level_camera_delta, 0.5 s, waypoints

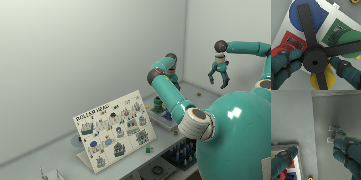R 469 737 1457, 2 100 -2, 64 -3 -77, 60, tips 0 -39 146, 12 38 147, -12 38 147. L 186 808 1479, 0 100 0, -94 0 35, 47, tips 0 32 145, 12 -31 146, -12 -32 147. Base. Camera 979, -2 46 89, 100 4 0

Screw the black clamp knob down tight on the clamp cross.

R500499500500500500501t500500500i500500500m500500500 L500499499500378500499t500500500i500500500m500500500 B500500500
